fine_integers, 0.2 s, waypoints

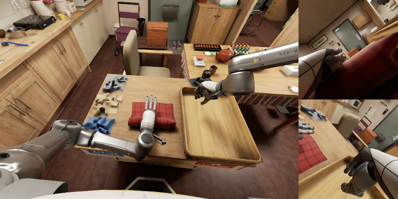R 560 -241 137, 0 0 -100, 93 37 0, 26, tips 15 29 134, 25 71 136, 7 72 135, -11 72 132. L 521 14 9, 58 -2 -81, -81 3 -58, 40, tips 30 -104 102, 29 -155 105, 5 -166 110, -19 -156 105. Base. Camera 132 4 642, 63 4 -78, 7 -100 0
55992,-24059,13739,-17588,-25990,-13,2608,1506,2939,13433,2461,7136,13574,678,7197,13512,-1116,7187,13154,52114,1378,888,-18356,19037,-6070,4043,3020,-10375,10207,2892,-15517,10489,470,-16559,10983,-1868,-15632,10497,0,0,0

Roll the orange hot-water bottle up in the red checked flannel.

55986,-24054,13748,-17589,-25991,-21,2613,1522,2876,13474,2460,7195,13506,644,7238,13549,-1114,7193,13151,52976,1358,670,-18381,19072,-6034,4005,3023,-10484,10189,2898,-15533,10499,465,-16559,10983,-1862,-15632,10495,0,17,0
